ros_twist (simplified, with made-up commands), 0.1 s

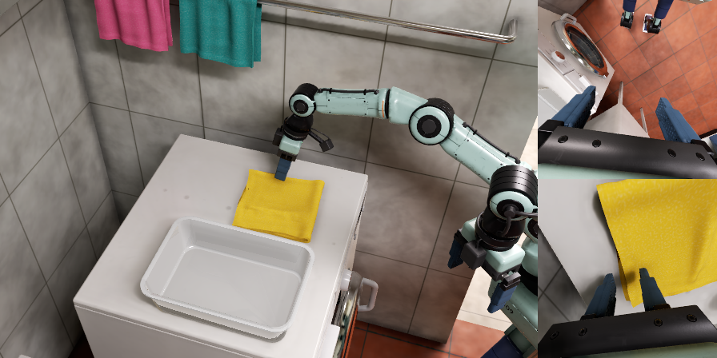R 336 -672 37, 23 -4 -97, 66 74 12, 38. L 293 -54 279, 0 0 -100, 0 100 0, 94. Camera 906 341 1159, -33 -63 -71, -89 46 1

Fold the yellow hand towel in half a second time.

right_twist: {linear: {x: 0.010, y: 0.013, z: -0.043}, angular: {x: 0.03, y: 0.02, z: 0.02}}
right_gripper: {position: 0.028}
left_twist: {linear: {x: 0.000, y: 0.000, z: 0.000}, angular: {x: 0.00, y: 0.00, z: 0.00}}
left_gripper: {position: 0.094}
